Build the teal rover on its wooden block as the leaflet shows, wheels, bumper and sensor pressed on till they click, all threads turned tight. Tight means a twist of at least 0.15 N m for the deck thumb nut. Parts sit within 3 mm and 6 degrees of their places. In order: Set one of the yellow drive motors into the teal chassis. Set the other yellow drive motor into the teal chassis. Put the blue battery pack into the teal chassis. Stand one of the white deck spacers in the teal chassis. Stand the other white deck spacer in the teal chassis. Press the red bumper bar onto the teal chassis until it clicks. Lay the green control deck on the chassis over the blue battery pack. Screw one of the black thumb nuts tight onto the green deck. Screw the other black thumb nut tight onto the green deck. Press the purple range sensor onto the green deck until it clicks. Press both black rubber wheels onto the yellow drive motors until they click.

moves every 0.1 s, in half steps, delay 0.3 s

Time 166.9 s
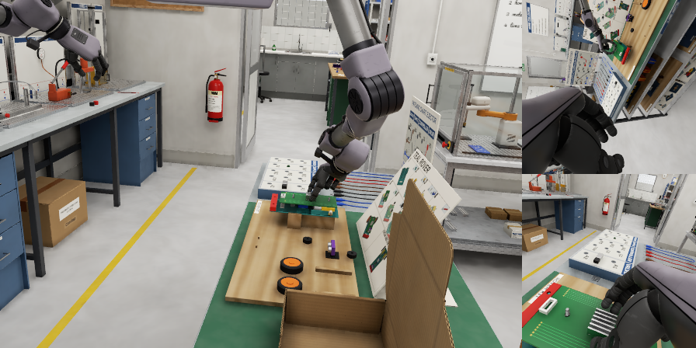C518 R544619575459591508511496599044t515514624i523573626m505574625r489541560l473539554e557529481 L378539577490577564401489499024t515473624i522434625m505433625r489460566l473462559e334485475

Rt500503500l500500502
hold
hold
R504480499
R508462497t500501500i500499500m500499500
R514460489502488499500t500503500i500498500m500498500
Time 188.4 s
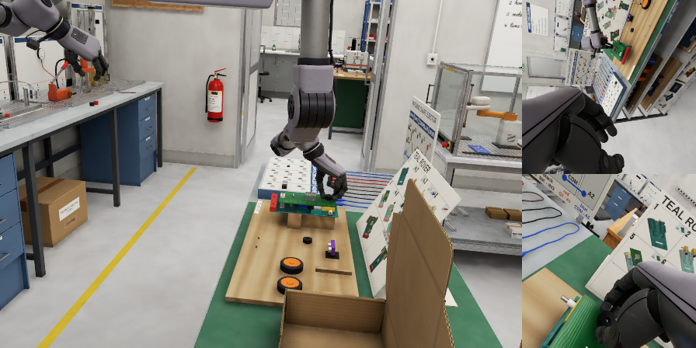C518 R556619574500600501597501478018t514530624i522562625m505563625r488542556l472540551e527541506 L378539577490576564401489498024t515473624i522434625m505433625r489460566l473462559e334485475

R502502499498590501500
R502502499497590502500t503516495r500501499l500501500
R500500500497566500500t502508498i500496499m500496498
R497500500497530500500t499500500i500501500m500500501r500499500l500499500
R496496498498496501500t500499500m500501500r500499501l500499500
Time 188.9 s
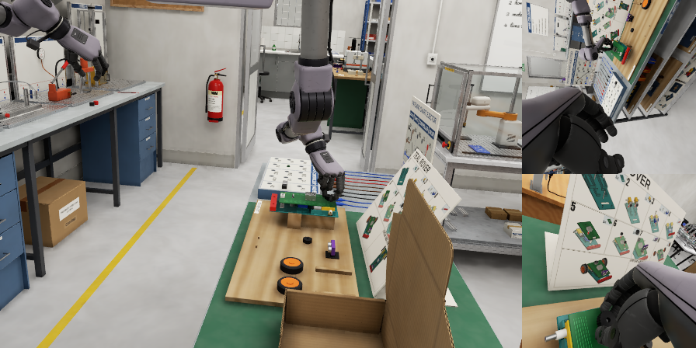C518 R557619574500600501552501415018t514530624i522562625m505563625r488542556l472540551e532539523 L378539577490576564401489499024t515473624i522434625m505433625r489460566l473462559e334485475

R496492498498474501500
R497492500500448500500t500499500i500500499m500501500
R498494501500420500500t500499500i500501500m500502500
R499498498500400500500t500497500i500503500m500504500
R499498498500396500500i500504500
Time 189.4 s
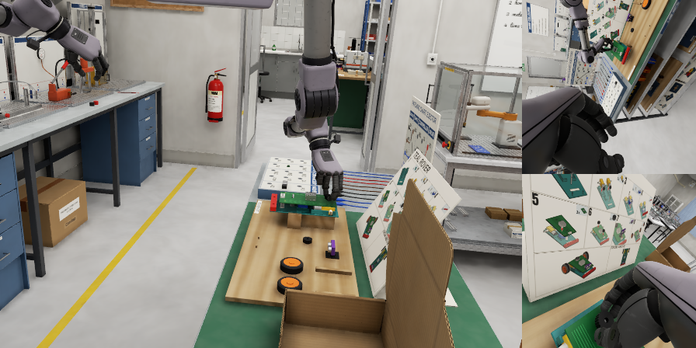C518 R556618574500600500545500411022t514527625i522565625m505564625r488542557l472539551e531540522 L378539577490577564401489499024t515473624i522434625m505433625r489460566l473462559e334485475

R499498498502394499500i500502500
R499500498502396499500r500499504l500499504
R499500498502394499500r500498506l501498505
R500500500503394500500r500498506l500498505
R500500500503396500500r500499505l500500505
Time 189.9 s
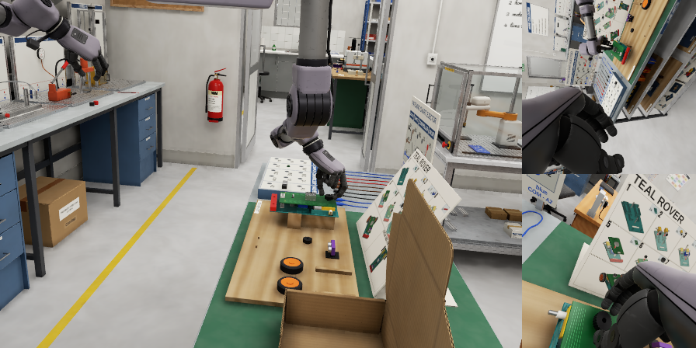C518 R556617574499600499598500479029t514525625i522568625m505569626r488542557l472539551e528540501 L378539577490577564401489499024t515473624i522434625m505433625r489460566l473462559e334485475

R500500497503394500500t501501500
R499500498501394502500r500500502l500500502
R502498499501394502500
R503498500501400502500
R502498499501408502500
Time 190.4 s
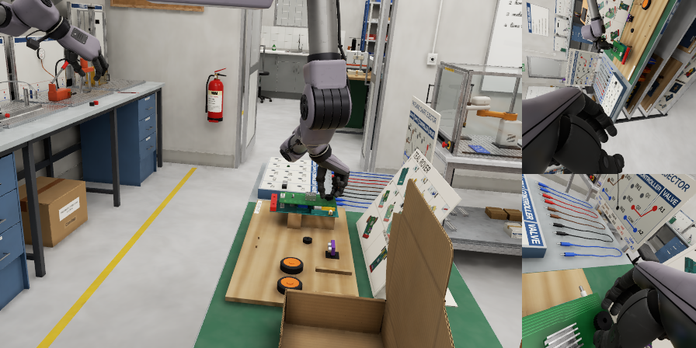C518 R556618574500600499575500567028t515525625i522568625m505569626r489540565l473538559e538535482 L378539577491577564401489499024t515473624i522434625m505433625r489460566l473462559e334485475

R500498500502414503500
R502498499502418503500
R503500500501420502500
R501500502500418500500
R500498503498412501500
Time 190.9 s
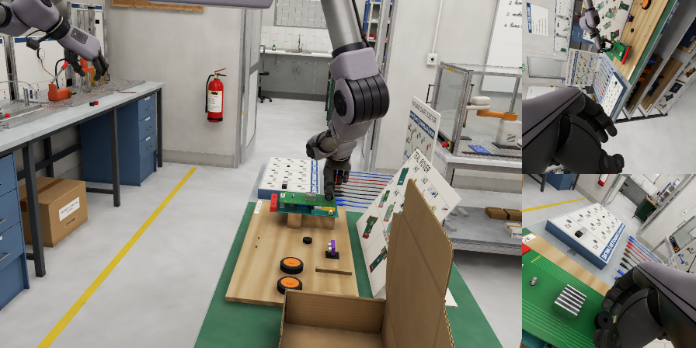C518 R556618573501600499507501600028t515525625i522568625m505569626r489540566l473537559e551531479 L378539577491577564401489499024t515473624i522434625m505433625r489460566l473462559e334485475

R500496500500408503500
R500496500498400504500
R501496502498396504500
R500498503498394504500
R500500503500394503500
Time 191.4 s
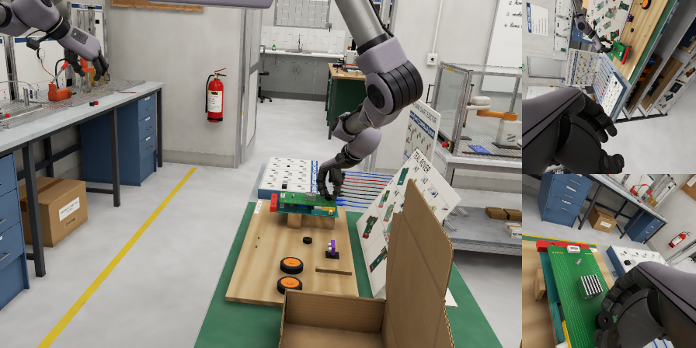C518 R556618573502600500430501571028t515526625i522568625m505569626r489540566l473537559e572524492 L378539577490577564401489499024t515473624i522434625m505433625r489460566l473462559e334485475

R500500503498394501500
R500500503498398501500
R498504501496426501500
R499508498496456501500
R500508497497478500500
